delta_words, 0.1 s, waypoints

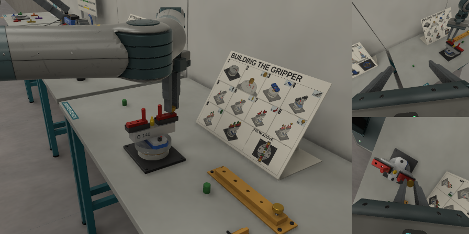R -13 398 903, 0 100 0, 62 0 78, 23. L -418 159 1228, 74 66 14, 15 4 -99, 128. Base. Camera 1353, 0 43 90, 100 0 0

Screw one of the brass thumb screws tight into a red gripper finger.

R left 1 down 1 cw 27 close 23 L right 0 tipaway 0 B500500500
